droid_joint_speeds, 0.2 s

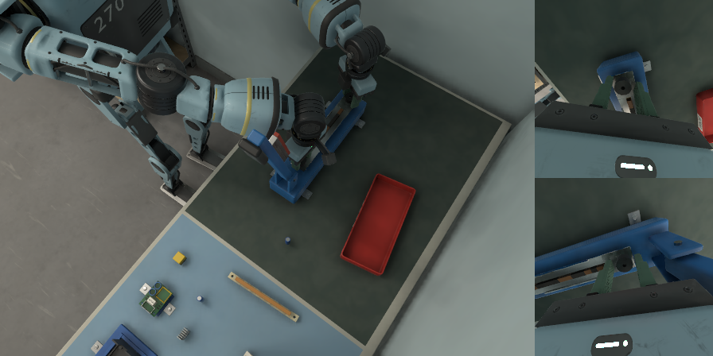R joints 85 -13 -99 18 -91 77 -139, 583 -23 87, -1 -5 -100, -14 -99 5, 37. L joints 69 12 -46 46 -136 92 77, 601 211 85, 0 0 -100, 83 -56 0, 37. Torso joints 511. Base. Camera 778 -431 1055, -23 30 -92, 84 53 -4

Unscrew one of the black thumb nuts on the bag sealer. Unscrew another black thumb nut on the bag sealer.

[0.03, 0.10, 0.00, 0.21, -0.02, -0.02, 2.14, 0.66, 0.04, 0.03, -0.10, 0.02, 0.08, -0.01, -1.98, 0.66, -0.003, 0.000, 0.000, 0.00]
